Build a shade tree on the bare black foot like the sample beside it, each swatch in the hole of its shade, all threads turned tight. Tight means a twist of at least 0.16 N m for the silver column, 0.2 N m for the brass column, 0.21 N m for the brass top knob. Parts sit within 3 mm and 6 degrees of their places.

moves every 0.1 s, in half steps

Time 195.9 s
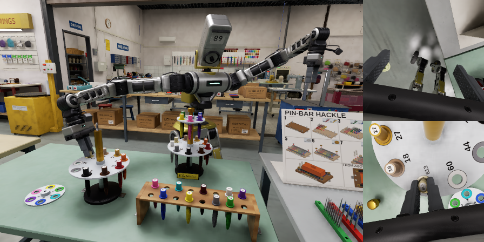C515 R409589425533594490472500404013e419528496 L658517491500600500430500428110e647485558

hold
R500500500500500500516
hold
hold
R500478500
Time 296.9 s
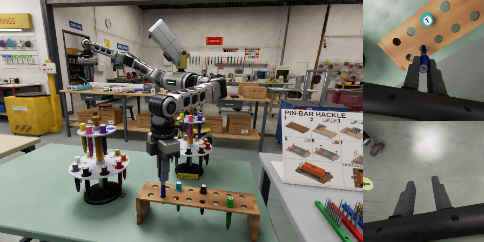C515 R339522591500600500401500488029e401490619 L486580376500600500555500416013e531520432

L477388519500500500500
L453404535
L434420551
L421428560
L419432563
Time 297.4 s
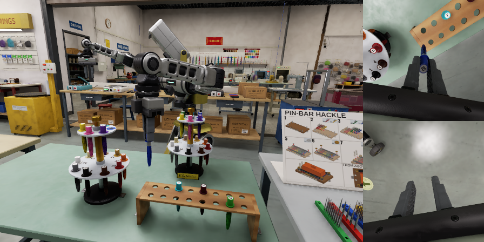C515 R339522591500600500401500488029e401490619 L472554387500600500555500416013e526512433

L419434563500500500500
L419436563
L418438562
L417442564e439464519
L418452565e435466522
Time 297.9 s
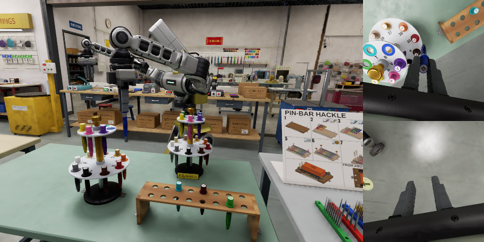C515 R339522591500600500401500488029e401490619 L452538402500600500555500416013e511503437

L422466563e436474524
L436482548
L454492533
L478498517
hold
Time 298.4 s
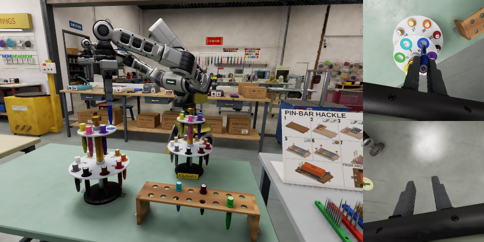C515 R339522591500600500401500488029e401490620 L435532416500600500555500416013e499499442

hold
hold
hold
L500518500
L498538499
L499550497
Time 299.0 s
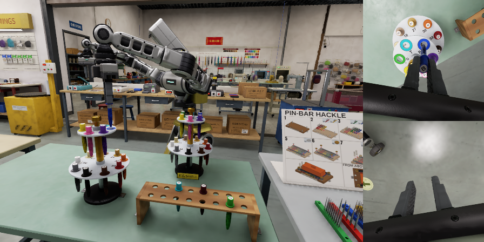C515 R339522591500600500401500488029e401490620 L435534416500600500555500416013e500501441

L501554498
L502568501
L501578503
L500568500
L500548500
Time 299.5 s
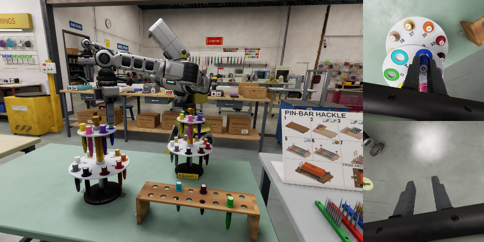C515 R339522591500600500401500488029e401490620 L435554416500600500555500416013e503509437

L501526503
L499508502
L499500502
hold
hold
L499500502500500500516
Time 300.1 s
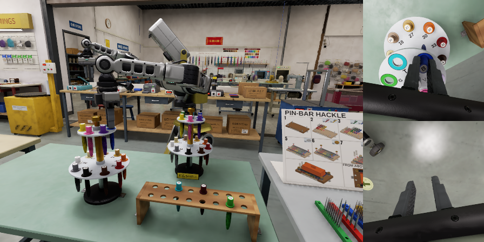C515 R339522591500600500401500488029e401490620 L435557416500600500555500416013e504510437

hold
L500500500
hold
L501484498
L501458498
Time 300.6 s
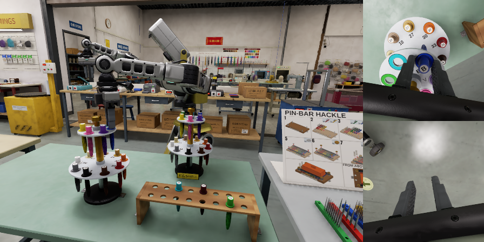C515 R339522591500600500401500488029e401490620 L435556416500600500555500416029e504509437

L512444496500512500500
L534452486500534500500
L560484471500556500500
L584524458500578500500
L596552453500590500500
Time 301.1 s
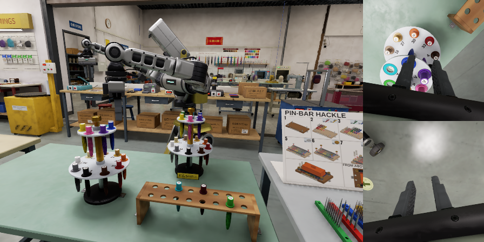C515 R339522591500600500401500488029e401490620 L447549410500600500517500401029e514508435

L599560453500596500500
L600560451500596500500e583524494
L600560451501596498500
L599558453500598500500
L599560453500598500500
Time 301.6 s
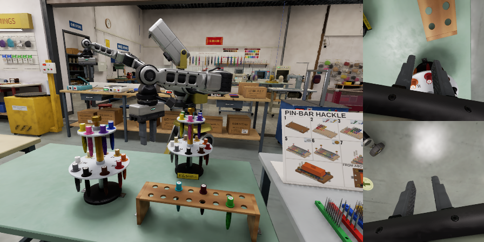C515 R339522591500600500401500488029e401490620 L475566397500600500433500426029e537517433

L600560451498596499500
L599562453498596499500
L579566462500578500500
L548570475500548500500
L522568487498524499500
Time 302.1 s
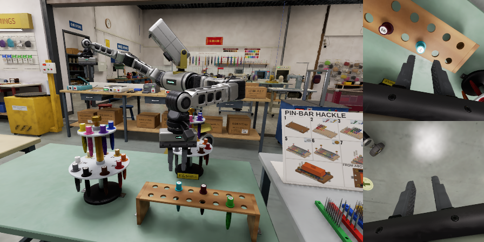C515 R339522591500600500401500488029e401490620 L497584386499600500400499491029e549522436

L507562497
L500554500
L500548500
L500534500
L499516502
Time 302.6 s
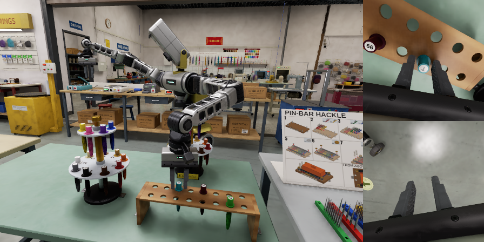C515 R339522591500600500401500488029e401490620 L498597385500600500400500495029e548525435

hold
hold
hold
L500500500500500500483
hold
hold
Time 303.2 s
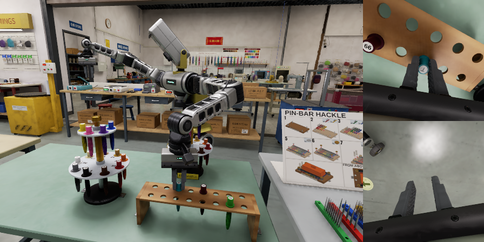C515 R339522591500600500401500488029e401490620 L498598386500600499400500494015e548525435

hold
L498486499
L498458499
L500424500
L500396500e509476505
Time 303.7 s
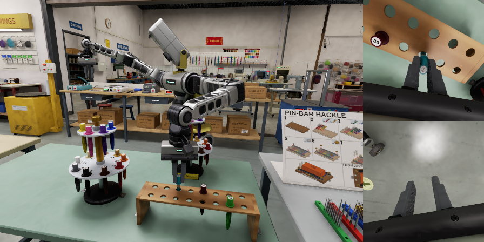C515 R339522591500600500401500488029e401490620 L498589386500600499400500495013e549524436

L494384506e504472505
L481384516
L460398534
L436420555
L422438567
